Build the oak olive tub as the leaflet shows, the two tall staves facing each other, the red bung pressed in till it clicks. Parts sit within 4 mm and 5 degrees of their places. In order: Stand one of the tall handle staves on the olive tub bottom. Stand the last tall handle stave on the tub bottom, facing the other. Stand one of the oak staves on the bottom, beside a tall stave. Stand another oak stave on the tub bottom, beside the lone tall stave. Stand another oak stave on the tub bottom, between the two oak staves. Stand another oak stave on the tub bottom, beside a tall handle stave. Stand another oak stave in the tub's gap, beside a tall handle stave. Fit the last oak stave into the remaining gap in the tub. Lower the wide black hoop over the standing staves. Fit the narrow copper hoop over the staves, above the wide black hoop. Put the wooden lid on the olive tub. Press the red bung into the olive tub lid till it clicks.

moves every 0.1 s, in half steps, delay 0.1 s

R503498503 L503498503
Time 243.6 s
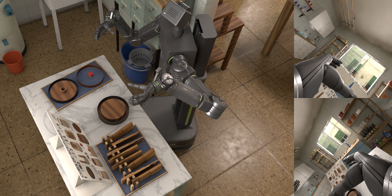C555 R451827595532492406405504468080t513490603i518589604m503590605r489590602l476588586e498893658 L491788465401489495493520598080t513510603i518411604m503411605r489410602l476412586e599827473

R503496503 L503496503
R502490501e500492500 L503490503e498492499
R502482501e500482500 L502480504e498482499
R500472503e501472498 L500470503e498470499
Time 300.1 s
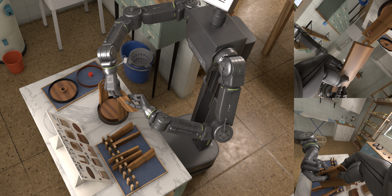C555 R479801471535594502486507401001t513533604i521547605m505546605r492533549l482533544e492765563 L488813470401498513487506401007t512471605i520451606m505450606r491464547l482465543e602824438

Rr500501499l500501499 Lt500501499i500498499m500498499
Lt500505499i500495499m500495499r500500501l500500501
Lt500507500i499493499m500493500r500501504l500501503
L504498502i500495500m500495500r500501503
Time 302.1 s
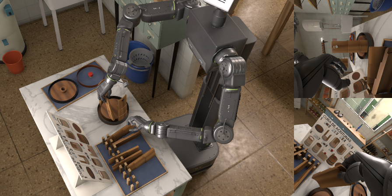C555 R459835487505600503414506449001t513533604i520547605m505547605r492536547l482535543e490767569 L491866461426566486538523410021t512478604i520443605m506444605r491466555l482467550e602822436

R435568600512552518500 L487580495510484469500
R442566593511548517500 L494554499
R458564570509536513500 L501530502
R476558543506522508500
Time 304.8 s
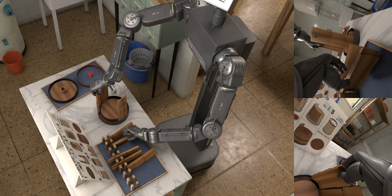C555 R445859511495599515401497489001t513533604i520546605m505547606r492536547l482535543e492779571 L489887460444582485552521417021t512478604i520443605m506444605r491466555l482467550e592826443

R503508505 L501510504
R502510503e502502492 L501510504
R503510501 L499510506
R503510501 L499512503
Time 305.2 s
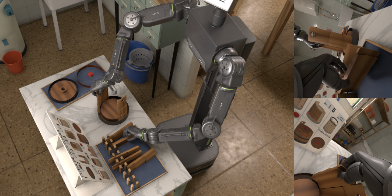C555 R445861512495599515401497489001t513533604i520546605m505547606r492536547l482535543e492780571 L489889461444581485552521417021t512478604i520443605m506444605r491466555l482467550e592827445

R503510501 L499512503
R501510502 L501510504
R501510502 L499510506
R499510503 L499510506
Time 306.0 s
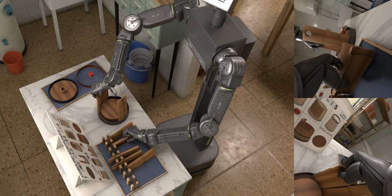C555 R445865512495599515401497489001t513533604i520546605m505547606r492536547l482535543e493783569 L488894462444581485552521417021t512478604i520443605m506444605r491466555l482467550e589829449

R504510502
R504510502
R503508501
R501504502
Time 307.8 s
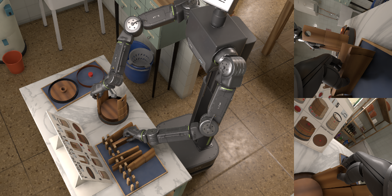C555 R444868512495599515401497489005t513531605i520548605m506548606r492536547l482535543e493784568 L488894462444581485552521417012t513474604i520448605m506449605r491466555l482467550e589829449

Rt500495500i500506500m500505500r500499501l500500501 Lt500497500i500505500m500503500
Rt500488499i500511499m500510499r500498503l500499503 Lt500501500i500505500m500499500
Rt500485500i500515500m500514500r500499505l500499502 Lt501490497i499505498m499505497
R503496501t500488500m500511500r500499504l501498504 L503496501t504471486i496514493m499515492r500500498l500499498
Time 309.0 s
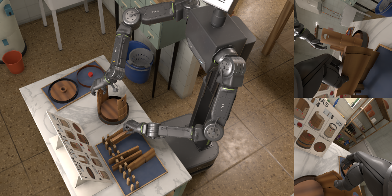C555 R450852507500600507400501492038t513514605i520565605m505564606r492534555l482533550e490775573 L488874462448584486557522421003t513469603i520453605m505453605r492466551l482467546e593823439

R574430438461510475500 L486464512540458466500
R575432437461510475500e498488508 L486472512541458465500
R572436439463510477500e499490506 L486472512542458466500r500499498l500499499
R567442445465508480500e499492506 L487472513541458465500
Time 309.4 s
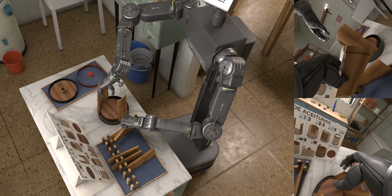C555 R463839495513598484401513496038t513514605i520565605m505564606r492534555l482533550e490771576 L486866464468595497578524442003t513469603i520453605m505453605r492466549l482466544e590824441

R551454458473506485500 L486474512541456465500
R536468471482504488500 L488474511540458466500
R520484486490502492500 L488476511540458466500
L488474511540458466500
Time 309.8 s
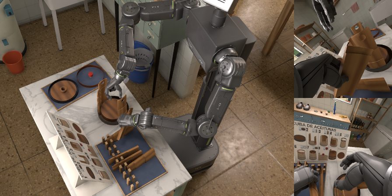C555 R473830486522591466403523497038t513514605i520565605m505564606r492534555l482533550e490770576 L483861467490598519595515474003t513469603i520453605m505453605r492465548l482465543e583826446

L487474509541458465500
R501498502 L488476511541458465500
L490478510538460467500
L492480510533464470500
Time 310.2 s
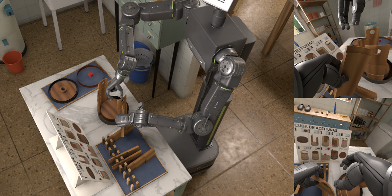C555 R473830485523591465403524497038t513514605i520565605m505564606r492534555l482533550e490770577 L481857469502592540600499498003t513469603i520453605m505453605r492465548l482465543e578825449

L496484508526472478500
L496488505519480485500
hold
hold
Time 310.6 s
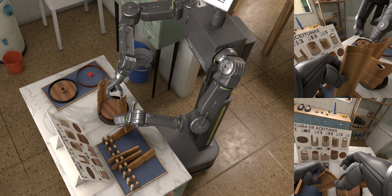C555 R473830485523591465403524497038t513514605i520565605m505564606r492534555l482533550e490770577 L480854471507582557597482515003t513469603i520453605m505453605r492465548l482465543e575825451

hold
L503498501500500500500
hold
Lt506458469m498524483r500499499
hold
R503498501
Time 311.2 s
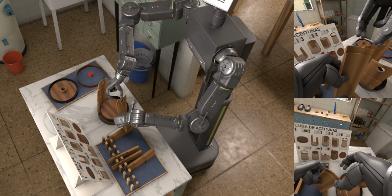C555 R473830485523591465403524497038t513514605i520565605m505564606r492534555l482533550e490770577 L480854471507581558597481516003t512469603i520453605m505453605r492465547l482465543e575825451

L503498501
hold
R504498502
hold
hold
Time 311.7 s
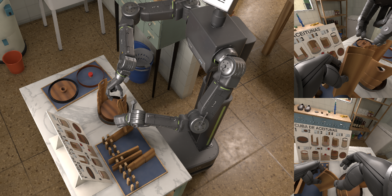C555 R473830485523591465403524497038t513514605i520565605m505564606r492534555l482533550e490770577 L480854471507581558597481516003t512469603i520453605m505453605r492464547l482465543e575825451

hold
R504506495502502499500t500505500i500496501m500494500
R508514490505506497500
R510528483505508494500t500505500i500495500m500494500
R513538479507508493500t500505500i500493500m500494500 L503498501
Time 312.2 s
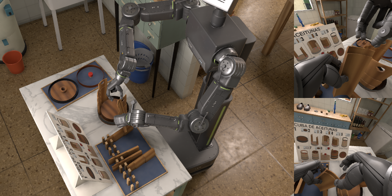C555 R474831484524591465403525499031t513517605i520562606m505560606r492534555l482533550e490771575 L480854471507581558597481516003t512469603i520453605m505453605r492464547l482465543e575825451

R514542481t500504500i500493500m500494500
R515538483t500504500i500494500m500494500
R512532489t500505500i500493500m500494500
R508522494500502500500t500505500i500493500m500494500
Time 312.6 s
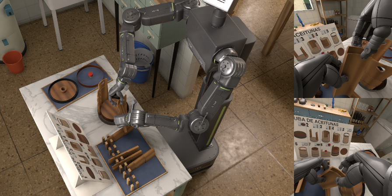C555 R476838481526591468404528503019t513522605i520555606m505553606r492534555l482533550e491775569 L480854471507581558597481516003t512469603i520453605m505453605r492464547l482465543e575825451

Rt500505500i500493500m500494500
R504504499t500505499i500493499m500494499
Rt500505499i500493499m500494499
Rt500505500
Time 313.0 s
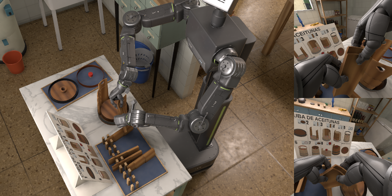C555 R477841480525591467404528504006t513527605i520547606m505546606r492534555l482533550e492777568 L480854471507581558597481516003t512469603i520454605m505453605r492464547l482465543e575825451

Rt500509497i498495498m499495497
Rt503529486i496487493m498487492r500500498l500500498
Rt507543470i494479487m498480485
Rt508545465i492477485m497478483r500500497l501500498
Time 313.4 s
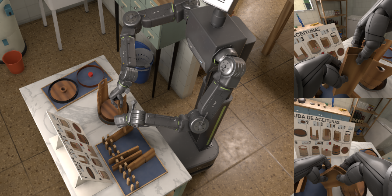C555 R477841480525591467404528504002t513529604i521544605m505544605r492534555l482533550e492777567 L480854471507581558597481516003t511469603i520454605m505453605r492464547l482465543e575825451

Rt508545465i490477486m496476483l501500498
Ri492475485r500500498
Rr500500498l500500498 Lt508458470m498525482
Ri492474484m497476482r500500498l500500498
hold
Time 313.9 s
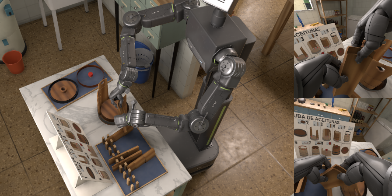C555 R477841480525591467404528504000t513531604i520544605m505544605r492534551l483533546e492777567 L480854471507581558597481516003t511469603i520454605m505453605r492464547l482465543e575825451

Rr500500498l500500498 Lt506465480i496519490m499520488
Lt501487495i499507497m500507496
Lt500501500i500499500m501500500
Rr500501499l500501499 L503496501m500499500
Lt499501500i499498500m500498500
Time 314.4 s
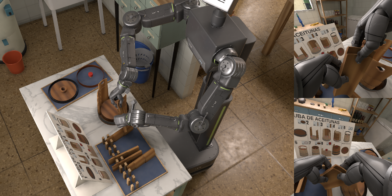C555 R477841480525591467404528504000t513531604i520544605m505544605r492533549l482533544e492777567 L480854471507581558597481516006t512471604i520453605m505452605r492464547l482465543e575825451

Lt500501500i500498500m500498500
L501498502t500504500i500494500m500494500r500501501l500500501
Rr499501499l500501499 Lt501506500i500493500m500494500r500502503l500501503
L500496500r500501505
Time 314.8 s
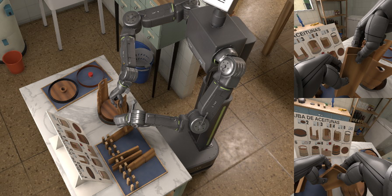C555 R477841480525591467404528504000t513531604i520544605m505543605r492534548l482534544e492777567 L480854471507581558597481516012t511474604i520450605m505449605r492465547l482465543e575825451

L501488494t501502500i500497500r500501504l501502503e495488489
R501498502500498500500 L500474483m500499500l501501503e492478471
R499498503499494503500 L498446465r500500502e489456445
R499500506501486504500 L496424447496504501500t500499501r500500502e484436424
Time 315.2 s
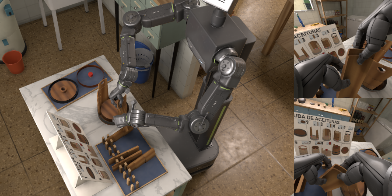C555 R477841480526591468404528503000t513531604i520544605m505544605r491535547l482535543e492777568 L480851469507582558597481516021t512478604i520444605m505444605r492466552l482467548e574822446

R494502509500472510500e496492512 L492434450483518504500l500500502e477430431
R491506511499458513500 L491464465468534507500r500500502e472442456
R487508513500448517500 L492504491459544511500
R485510517500442517500 L493532512453548513500
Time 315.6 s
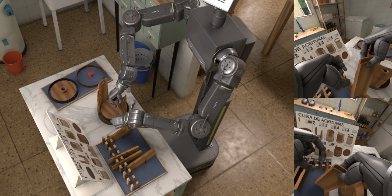C555 R476842480525592472403523489000t513531604i520544605m505544605r491535547l482535543e491776570 L479842461510586549598484508020t512477605i520444605m505444605r492466554l482467549e572813437

R485510517499440520500 L494548523451548514500r500500501
R484510518499438520500 L496554527451548514500
R485510517499438520500e496492519 L496556527453548513500
R484510516499438520500 L498558526453548513500
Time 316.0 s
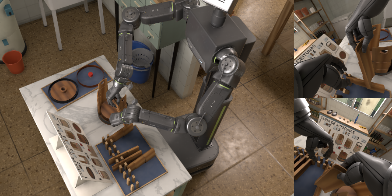C555 R472845484523596482414511450000t513531604i520544605m505544605r491535547l482535543e490775576 L477851463512598514597491479020t512477605i520444605m505444605r492466555l482467550e568812439

R486510515499438520500 L498560526453548513500
R487510516501438519500 L498560526453548513500e489514527
R487510516501438519500 L498560526453550513500
R485508517499438520500 L501560526453550513500
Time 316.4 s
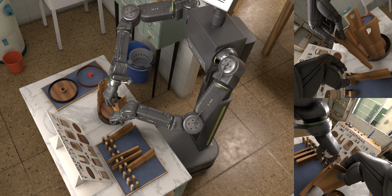C555 R469847486518598489435503424000t513531603i520544605m505544605r491535547l482535543e490774578 L476861465506599487590489457020t512477605i520444605m505444605r492466555l482467550e566813442

R484508516499438520500 L500560524451548514500
R487510516499438520500 L500560524454548514500
R489512515499438520500 L501560523456546513500
R490516517499440520500t508543467i492473483r500501499 L502558521460542513500
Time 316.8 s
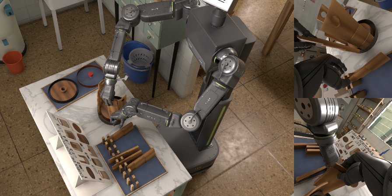C555 R466849489509599494468498405000t513531603i520544606m505544605r491535547l482535543e490776579 L475872469490591459574480436020t512477605i520444605m505444605r492466555l482467550e565815446

R493528514500450517500 L503552515471530508500
R495538511499464513500 L503542508483516504500
R499536506 L502526503494506502500
R501526502 L503512501
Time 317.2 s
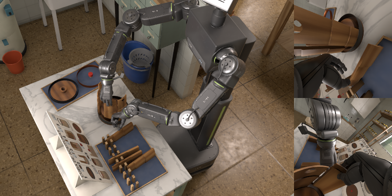C555 R464853491501600495499495400000t513531603i520544606m505544605r491536547l482535543e492785579 L474881471475580446562470427020t512477605i520444605m505444605r492466555l482467550e564818450

R503512501501498502500 L503502501
hold
hold
hold
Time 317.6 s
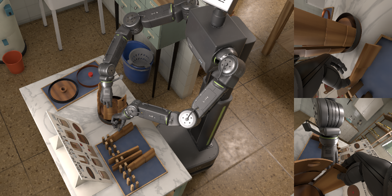C555 R463857491500600495502495400000t513531603i520544606m505544605r491536547l482535543e493788578 L474883471475580445561470427020t512477605i520444605m505444605r492466555l482467550e564818450

hold
hold
hold
R503496501
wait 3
R506498501499500498500 L503500501
R508500504496498498500 L503504501
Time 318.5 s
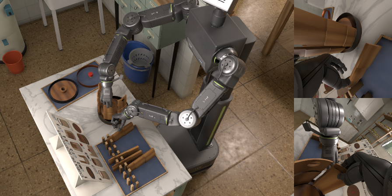C555 R463857491500600496502496400000t513531603i520544606m505544605r491536547l482535543e493787578 L474883471475580445561470427020t512477605i520444605m505444605r492466555l482467550e564818450

R511502505495498496500 L503508501
R512504507495498496500 L503510501
R512504507495498496500 L503510501
R512504507495498496500 L503510501
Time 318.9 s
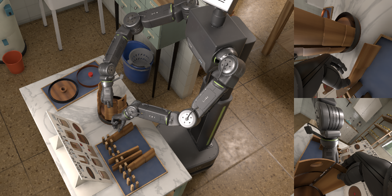C555 R465858492502600493503493400000t513531603i520544606m505544605r491536547l482535543e494789579 L474885471475580445561470427020t512477605i520444605m505444605r492466555l482467550e564818451

R509504506495498496500 L504510499
R508508504 L504512499
R504510502e503506493 L503512501
R503510501e503506491 L503512501
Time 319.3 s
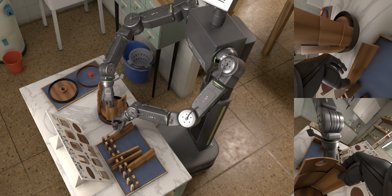C555 R466859493505599490504490401000t513531603i520544606m505544605r491536547l482535543e494791581 L475887471475580445561470427020t512477605i520444605m505444605r492466555l482467550e564819452

R503510501i492472482e503504491 L504512499
R503510501 L506510498
R503510501 L506510498
R503510501 L506510498
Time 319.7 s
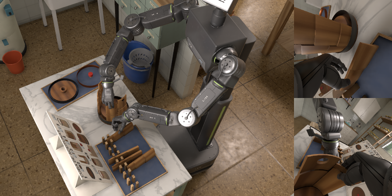C555 R466862493504599490504490401000t513531603i520544606m505544605r491536547l482535543e495792580 L475889470475580445561470427020t512477605i520444605m505444605r492466555l482467550e564819453

R504510499 L506512498
R504510499 L505510497
R504510499 L507510495
R503510501 L507510495
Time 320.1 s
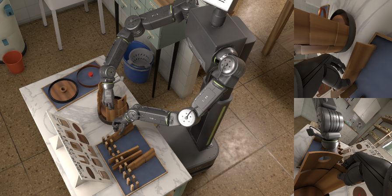C555 R466864493505599490504490401000t513531603i520544606m505544605r491536547l482535543e495793579 L475891470475580445561470427020t512477605i520444605m505444605r492466555l482467550e564820454

R503508501 L507510495
R503508501 L505510497
R503510501 L506510498
R503510501 L504510499
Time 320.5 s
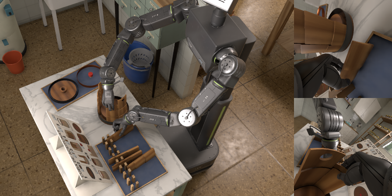C555 R466866492505599490504490401000t513531603i520544606m505544605r491536547l482535543e496795578 L476894469475580445561470427020t512477605i520444605m505444605r492466555l482467550e565820454

R503508501 L504506499
hold
hold
L503498501
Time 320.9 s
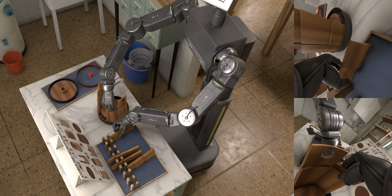C555 R466867492505599490504490401000t513531603i520544606m505544605r491536547l482535543e497796577 L476895469475580445561470427020t512477605i520444605m505444605r492466555l482467550e565821454

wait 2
Rt503525488i496485493m499487493 Lt500494500i500505500m500505500
R503496501t499500500i500499500m500499500 L503496501
Rt500499500i500501500m500501500 Lt500494500i500505500m500505500
R503496501t500499500i500501500m501501500 Lt500494500i500505500m500506500
Rt500499499i500502499m500502499 Lt500494500i500505500m500505500
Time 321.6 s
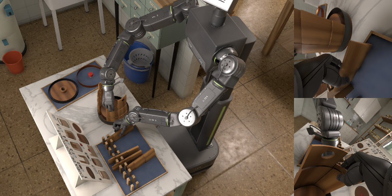C555 R466867492504599490504490401004t513528604i520545606m505545606r491536547l482535543e497796577 L476895469475580445561470427010t513472605i520449605m505449605r492466555l482467550e565821454

Rt500499499i500503499m500502499 Lt500499500m500506500
Rt500493500i499510499m500510499r500499503l500499503 Lt502479491i498509496m499509495r500500499l500500499
Rt500488501i500514500m500514500 Lt506461477i496518491m499517489r500500497l500500498
Rt500486501i500516500m500516500r500498506l500498505 Lt509451461i495524486m498523483l501500498
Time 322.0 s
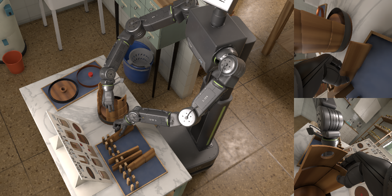C555 R466867492504599490504490401014t513525604i520551605m505551605r491535548l482534544e497796577 L476895469475580445561470427005t513470605i520452605m505452606r492466555l482467549e565821454

R503496501t500491500r500499503l500499503 L503494501t509454462l501499498
R504486502t500496500 L503484501t508453462m499524484r500500498l501499498
R504470502r500500502l501500501 L501468502i493526486r500500498
R507442500499500498500l501500501 L503438501t508454463i494526485r500500498l500500498
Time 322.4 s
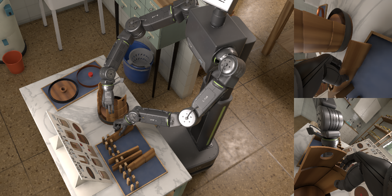C555 R466866492504599490504490401038t512514604i520565605m505564605r492534552l481533547e496795578 L477893469475580445561470427003t513468604i520452605m505452605r492466552l483466547e565820454

R511414498501500494500l501500501e477450513 L504406502498502501500
R524394489505500487500r500500502l500500501e477436509 L511382505498506508500m498525483r500500498l500500498
R536386482509500477500l500500502e478436493 L520376508495510518500
R546384476509498470500e484440484 L535394512493518532500
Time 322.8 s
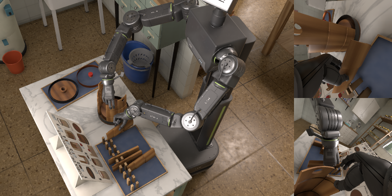C555 R468851491509599492503491400038t512514604i520565605m505565605r492534554l482533549e493787581 L477877469471579445561471426003t513468604i520451605m505452605r492466550l482466545e567818447

R551384472511498466500 L546416517490526543500i494527484r500499498l500499499
R553384471511498466500 L552432523491532550500
R553386471511500466500 L553438524489534556500
R550392473511500466500 L553442524489534556500
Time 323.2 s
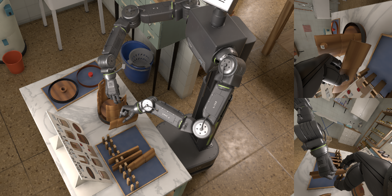C555 R479828486531595499503498400038t512514604i520565605m505565605r492534555l482533550e490774577 L484860473440562449553483417003t513468604i520451605m505452605r492465548l482465544e584817435

R545402477510498469500e500464464 L553444524489534556500r499499499l500499499
R534424482506498477500e501470473 L553444524488534554500
R525448488504498485500 L551444526488534557500
R514474495 L550444524488534557500
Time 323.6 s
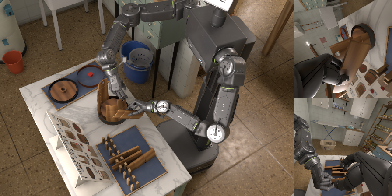C555 R485814482545589503503502400038t512514604i520565605m505565605r492534555l482533550e490769573 L492850476417538459541492409003t513468604i520451605m505452605r491465547l482465543e596819433

L550446524487534555500
L547448523487532552500
L543454521488528547500
L535466515492522537500
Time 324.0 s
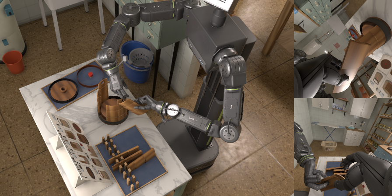C555 R486812482546588504504503400038t512514604i520565605m505565605r492534555l482533550e490768572 L500838481402502478522497402003t513468604i520451605m505452605r491465547l482464543e616825440

L524478510494516526500
L513488505
hold
L501498502499500503500
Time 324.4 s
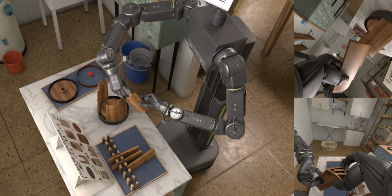C555 R486812482546588504504503400038t512514604i520565605m505565605r492534555l482533550e490768572 L503835483402491485515496401003t513468604i520451605m505452605r491465547l482464543e621827445

hold
hold
hold
Lt507455464r500499500
hold
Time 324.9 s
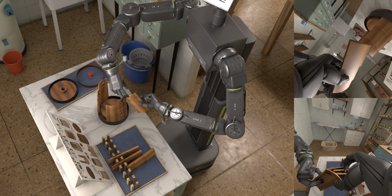C555 R486812482546588504504503400038t512514604i520565605m505565605r492534555l482533550e490768572 L503835483402490485516496401003t513468604i520451605m505452605r491465547l482464543e621828446

R502500503
hold
hold
R502498503
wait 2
R508506502500498500500t500505500i500495500m500496500
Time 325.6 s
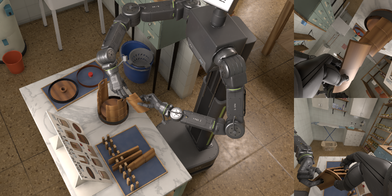C555 R486812482546588504504503400038t512514604i520565605m505565605r492534555l482533550e490768572 L503835483402490485516496401003t513468604i520451605m505452605r491464547l482464543e621828446

R514514500501496502500
R525526498502494503500t500505500m500496500
R529536497503492505500t500504500i500496500m500496500
R529540500t500504500i500496500m500496500
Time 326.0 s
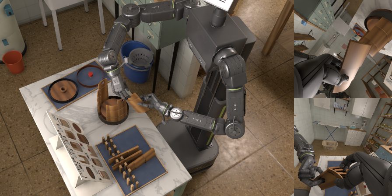C555 R488816481545589506506504400029t513518604i520560605m505560605r492534555l482533550e490769572 L503835483402490485516496401003t513468604i520451605m505452605r491464547l482464543e621828446

R526538502t500504500i500496500m500496500
R518532505t500504500i500496500m500496500
R513522505t500504500i500496500m500496500
R508512504t500504500i500496500m500496500
